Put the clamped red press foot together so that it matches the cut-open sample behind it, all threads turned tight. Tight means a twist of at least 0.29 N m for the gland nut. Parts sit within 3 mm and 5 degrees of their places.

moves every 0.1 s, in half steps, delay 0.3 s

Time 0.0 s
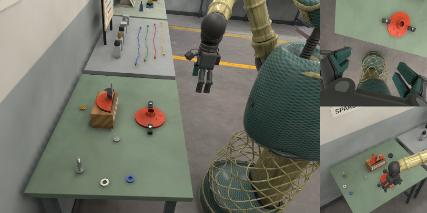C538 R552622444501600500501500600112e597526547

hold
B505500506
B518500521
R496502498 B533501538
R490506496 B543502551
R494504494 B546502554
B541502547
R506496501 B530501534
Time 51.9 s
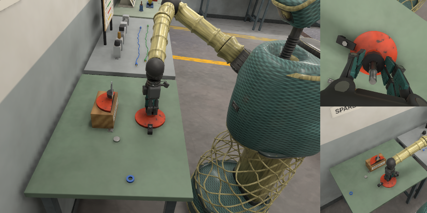C538 R507684476500600500512500401054e524586587

R500500502498604502500
R500500502498604502500e510474492
R500500502498604502500
R500500502500604502500e511470486
R500500502500604502500
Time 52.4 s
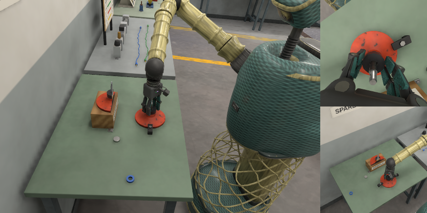C538 R506684476501600500424501435054e526579584

R500500502500604502500e514464481
R502500502502606502500e513462476
R502500502502608500500
R502500502500608500500e517456469
R502500500500608500500e517456467
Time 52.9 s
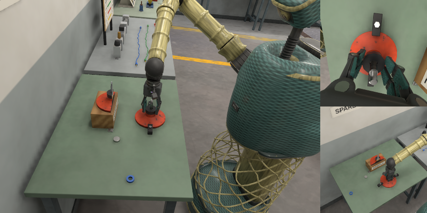C538 R506684476501600499404501527054e529570580

R502500500500610500500e520454463
R502500500500610500500e521452459
R502500500500610500500
R502500500500608500500e527450450
R502500500500610500500
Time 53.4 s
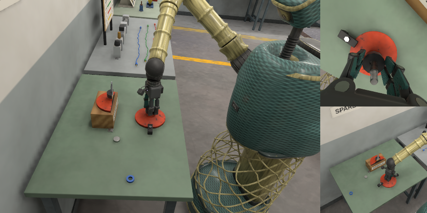C538 R506685476500600500483500599054e534556569

R502502500498610500500e531448441
R502502500500608500500e532450437
R502502500500608500500e535450430
R502502500500604502500e536452426
R502502500500570502500
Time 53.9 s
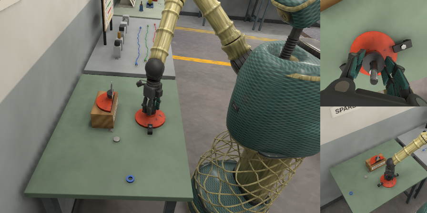C538 R506685476500600500569500573054e540545557

hold
hold
hold
R502500500500500500510
hold
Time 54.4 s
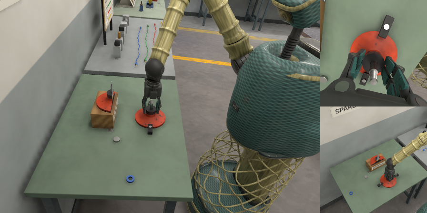C538 R506685476500600500600500509054e547536544

hold
R500500498
R500500498502478502500
R500500498502436502500e479526543
R500500500500404500500
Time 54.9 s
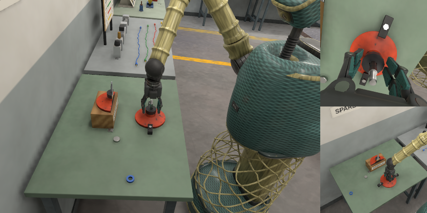C538 R506685477501600500600500509064e547536544

R497502504500392498500e464554576
R500500500500390500500e465554570
R501498496500392500500e467554562
R500500498502392500500e470552555
R500502502502392500500
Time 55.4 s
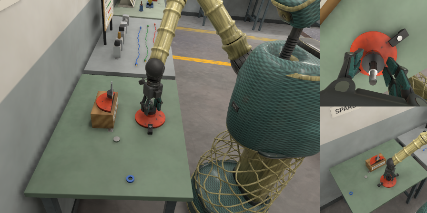C538 R506685477500600500568500573064e539547560

R500500500502392500500e476550546
R500498498500392500500
R500502500500390498500e480548537
R500502500502390500500e481546533
R500500498502392500500
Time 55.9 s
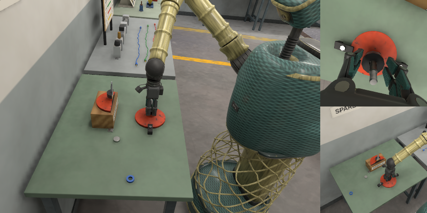C538 R506685476499600500483500599064e533558571

R502500498500396500500e486538526
R502500498500396500500e486540526
R500500500500396500500
R500500500502396500500e488534518
R500500500502398500500
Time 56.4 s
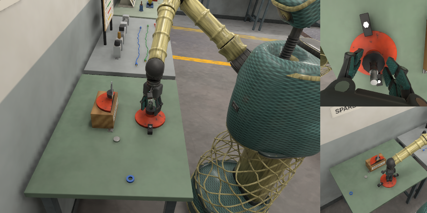C538 R507685476500600500404500528064e528572581

R500500500500398500500e490532516
R500500500500396500500
R500500498500396500500e491530512
R500500498502396500500e491532512
R500500500502396500500
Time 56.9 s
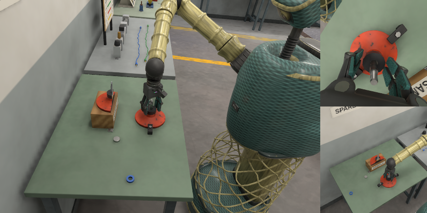C538 R506685476500600500417500444064e526579584

R500500500500396500500e494524511
R502500498500396500500e493528513
R502500500500398500500
R500500500502398500500e494522509
R500498498502396500500
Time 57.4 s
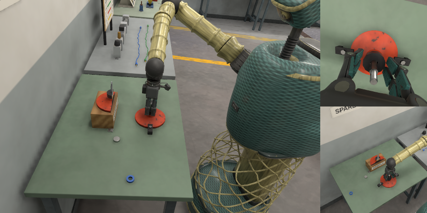C538 R506685476500600500501500400064e524586587

R500500498500396500500e495522505
R500502500500424500500
R500500500500466500500
hold
hold
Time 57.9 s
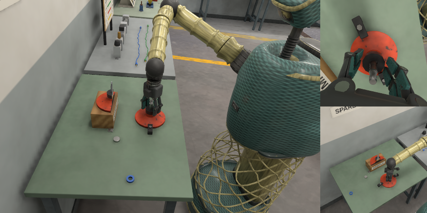C538 R506685476500600500584500445064e522592590

R500500500500500500481
hold
hold
hold
hold
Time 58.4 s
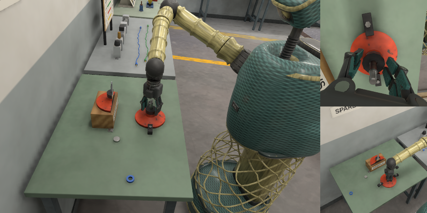C538 R506685476500600500591500459059e522593590

R500500500500528500500e500498498
R500500500500570500500
R500500500500596500500e504482493
R500500500500604500500
R500500500500606500500e505480495
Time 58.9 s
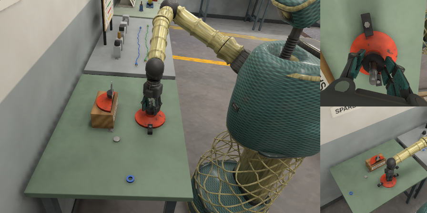C538 R506685476500600500588500452054e522592590

R500500500500606500500
R500500500498604500500e506480491
R500500500498604500500
R500500502498604502500e508478493
R500500502498604502500
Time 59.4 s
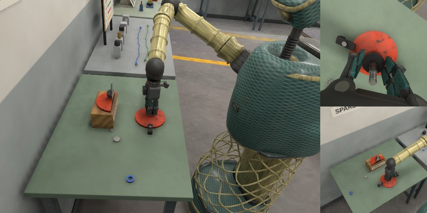C538 R507685476500600500511500401054e524586587

R500500502498604502500e510476492
R500500502498604502500
R500500502498604502500e512470490
R500500502500604502500e509472486
R500500502500604502500
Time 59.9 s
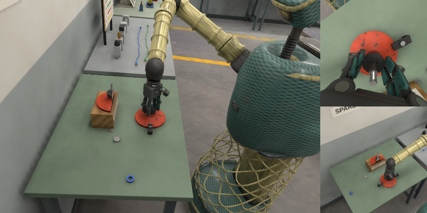C538 R506685476501600500424501435054e525580584

R500500502500604502500e513464484
R502500502500606502500
R502500502500606502500e514464474
R502500502500604500500
R502500502500606500500e517458469
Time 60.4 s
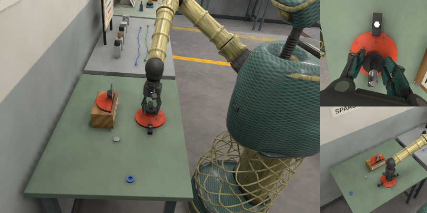C538 R506685476501600500404501527054e528572580

R502500500500608500500e518456465
R502500500500608500500
R502500500500608500500e521452457
R502500500500610500500
R502502500498610500500e527450450
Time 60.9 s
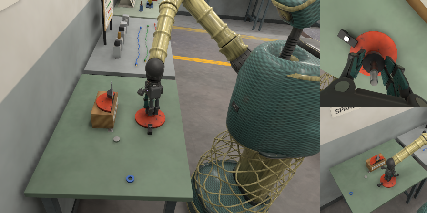C538 R506685476500600500471500596054e532561573

R502502500498610500500e527452448
R502502500498610500500e531450441
R502502500500608500500e534448434
R502502500500608502500e535450428
R502502500500576502500
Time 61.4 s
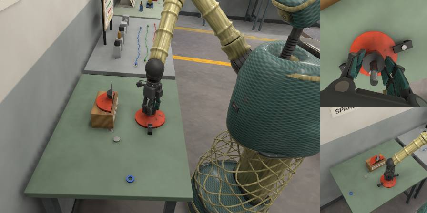C538 R506685476500600500568500574054e539547559

R502502500500532502500
hold
hold
R502500500500500500510
hold
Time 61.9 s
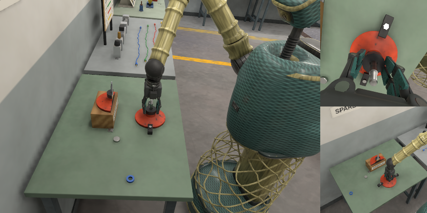C538 R506685476500600500600500507054e545538546

hold
R500500498
R500500498500486500500
R500500500502444500500e482522535
R500500500502408500500e471542561
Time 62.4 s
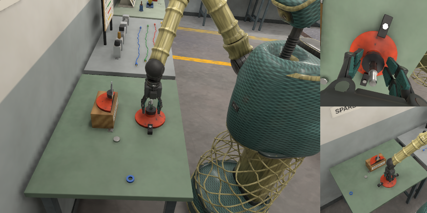C538 R506685476500600500600500506064e545537546

R498500500500394500500
R500500500500392500500e467554569
R500500498500390500500
R500500500500390500500e470554555
R500500500502392500500e473552550
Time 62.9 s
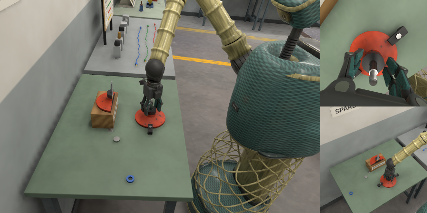C538 R506685476500600500580500560064e541545556

R500500500502392500500
R500500498500392500500e478548538
R500500498500392500500e480548539
R502502500502392500500e481546533
R502502500502392500500
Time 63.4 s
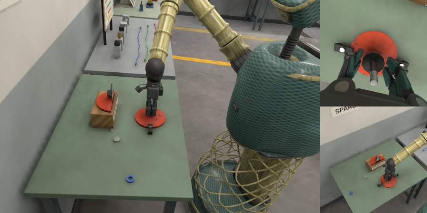C538 R506685476500600500489500599064e533559571

R500500500500394500500e488538528
R500500500500396500500
R500500500502396500500e488536520
R500500498502396500500
R500500498500396500500e490534518
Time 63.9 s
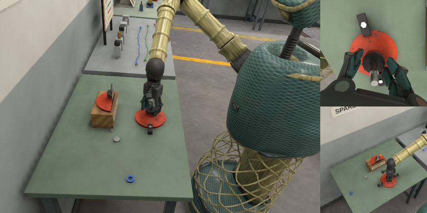C538 R506685476500600500410500543064e529570580

R500500498500396500500
R500500500502396500500e491530514
R500500498502398500500
R500500500502398500500e491530512
R500500500500396500500
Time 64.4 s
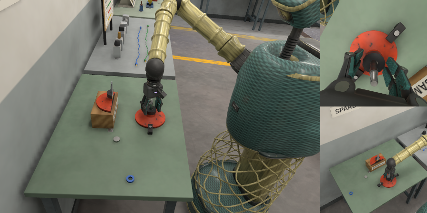C538 R506685476500600500414500449064e526579584

R500500500500396500500e494526511
R502500500502396500500
R502500498502396500500e494524509
R500500498500396500500
R500500500500396500500e494526507
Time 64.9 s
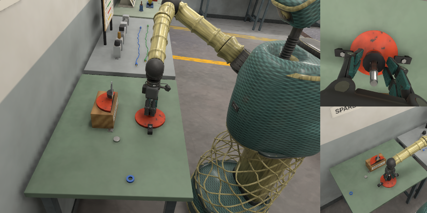C538 R506685476500600500494500400064e524586588

R500498500502396500500
R502500500502418500500e495518505
R500500498500458500500
hold
hold
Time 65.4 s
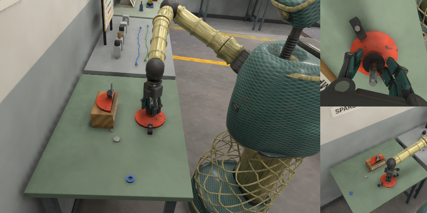C538 R506685476500600500580500440064e522592590

hold
R500500500500500500481
hold
hold
hold
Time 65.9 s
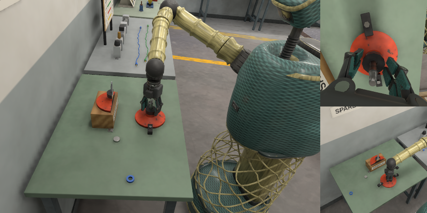C538 R506685476500600500590500456063e522594590

R500500500500520500500
R500500500500562500500
R500500500500594500500e505482497
R500500500500604500500
R500500500498604500500e506480493
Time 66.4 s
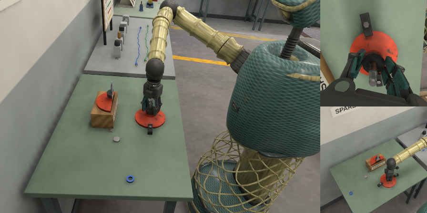C538 R506685476500600500584500446054e522592590

R500500500498604500500e505482495
R500500500498604500500
R500500500498606500500e508478493
R500500502498606500500
R500500502498604502500e509478496
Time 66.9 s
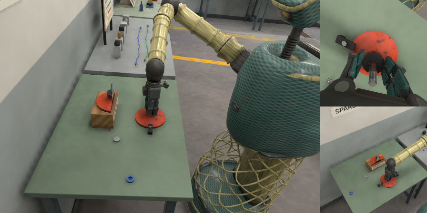C538 R507685476500600501513501401054e523588588

R500500502498604502500
R500500502498604502500e510474492
R500500502498604502500e510474492
R500500502500604502500e509472486
R500500502500604502500
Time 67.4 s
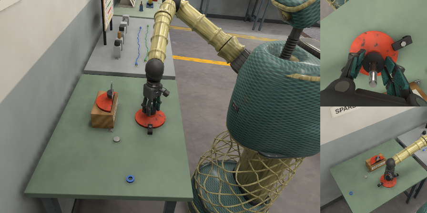C538 R506685476501600500418501442054e525579584

R500500502500606502500e513464484
R502500502500604502500
R502500502500604502500e513464478
R502500502502604500500
R502500502502606500500e514460470
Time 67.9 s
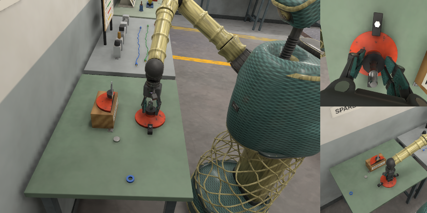C538 R506685476501600499404501527054e528573581

R502500500500608500500
R502500500500610500500e518454463
R502500500500608500500
R502500500500608500500e523452456
R502500500500610500500
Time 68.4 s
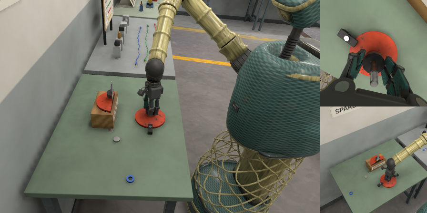C538 R506685476500600499470501595054e531562574

R502500500500610500500e527450448
R502500500500610500500
R502500500498610500500e531448437
R502500500500610500500e533450431
R502500500500584500500
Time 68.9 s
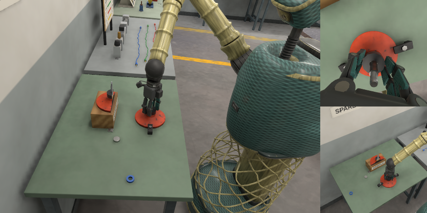C538 R506686476500600500574500567054e539546558

R502500500500540500500
hold
hold
R502500500500500500510
hold
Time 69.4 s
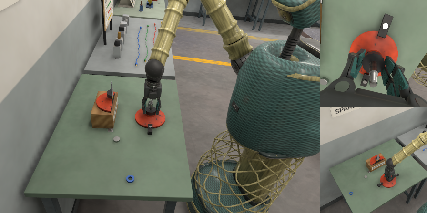C538 R506686476500600500600500504054e545539547

hold
hold
R500500498502492500500
R500500498502456500500e483520531
R500500498500416500500
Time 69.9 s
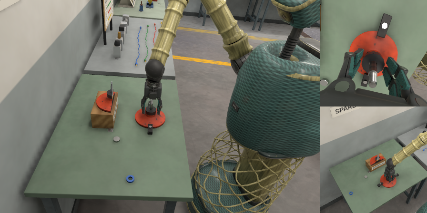C538 R507686477500600500600500504064e545538547

R498500502500398500500e467550569
R498500502500396500500
R500500498500396500500e469552559
R500500498500396500500e473552554
R500500500502398500500e476550548
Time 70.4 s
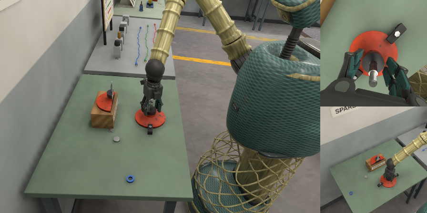C538 R506686477500600500585500553064e540545557

R500500500502398500500
R500500498500396500500e480544539
R502500498500396500500e480546537
R502502500502396500500
R500500500502396500500e484540527
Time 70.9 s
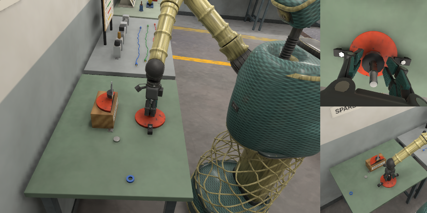C538 R506686476500600500503500600064e533559570

R500498498500396500500
R500500500500396500500e486540526
R500500500502396500500
R500502500502396500500e488534518
R500500498500396500500
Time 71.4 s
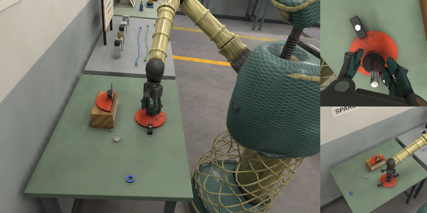C538 R506685476500600500418500558064e529570579

R500500500500398500500e490534516
R500500500502398500500
R502500498502396500500e491530512
R500500498500396500500
R500500500500396500500e493530513
